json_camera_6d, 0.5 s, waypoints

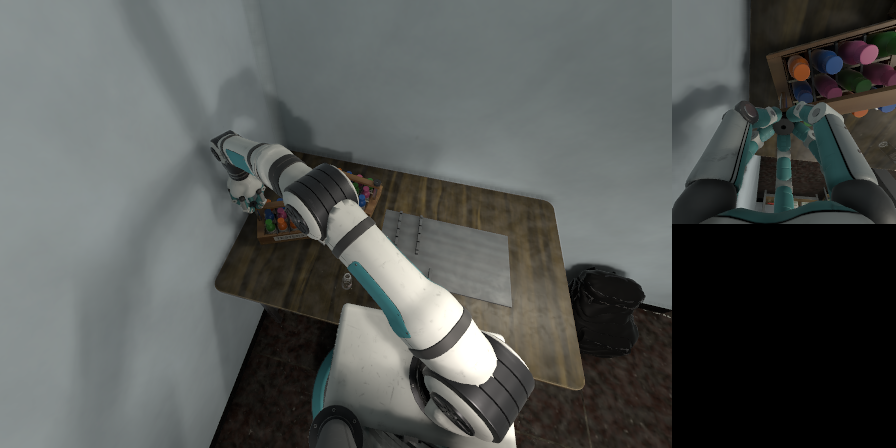R -282 -70 929, 0 52 85, 52 73 -45, 21, tips 0 -18 146, 18 -5 147, 10 14 147, -11 15 146, -18 -6 147. Base. Camera 923, 0 -52 -86
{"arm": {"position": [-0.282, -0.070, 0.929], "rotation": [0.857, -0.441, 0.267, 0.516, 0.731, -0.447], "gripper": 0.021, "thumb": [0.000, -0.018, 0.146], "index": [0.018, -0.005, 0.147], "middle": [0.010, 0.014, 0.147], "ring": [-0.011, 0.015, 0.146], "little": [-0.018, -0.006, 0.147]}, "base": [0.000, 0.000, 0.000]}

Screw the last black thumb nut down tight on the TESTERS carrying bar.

{"arm": {"position": [-0.282, -0.069, 0.930], "rotation": [0.969, -0.213, 0.128, 0.249, 0.830, -0.500], "gripper": 0.005, "thumb": [0.000, -0.006, 0.139], "index": [0.000, 0.000, 0.136], "middle": [0.000, 0.000, 0.136], "ring": [-0.001, 0.002, 0.136], "little": [-0.002, -0.001, 0.136]}, "base": [0.000, 0.000, 0.000]}
